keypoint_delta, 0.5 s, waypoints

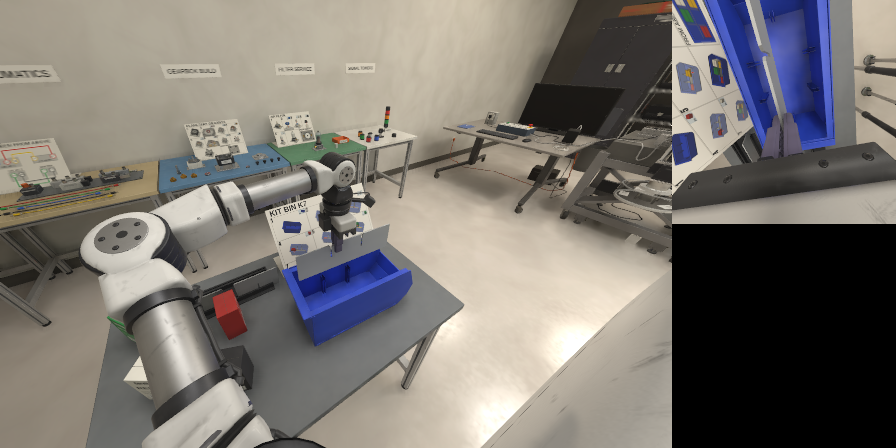R 3 416 465, 1 100 0, 48 0 -88, 2. Base. Head -28 36. Camera 686, 0 59 81, 100 0 0

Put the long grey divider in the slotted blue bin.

R506632493502501495497501503
